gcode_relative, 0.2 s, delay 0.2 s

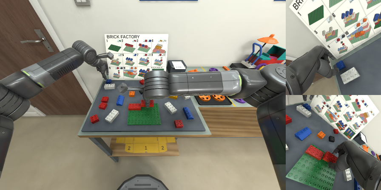R 492 -22 68, 0 0 -100, 100 0 0, 15, tips 15 27 124, 15 68 125, 6 45 63, -10 42 56, -22 42 51. L 715 239 74, 0 0 -100, -100 -2 0, 21, tips 15 -22 124, 15 -72 126, 6 -43 74, -10 -41 66, -21 -39 59. Base. Head 0 34. Camera 185 1 436, 70 0 -72, 0 -100 0

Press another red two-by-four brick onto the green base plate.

T1 G91 G1 X0.3 Y0.0 Z-0.7 A0.0 B0.0 C0.0 S0.2
T2 G91 G1 X0.0 Y0.0 Z0.0 A0.0 B0.0 C0.0 S20.4
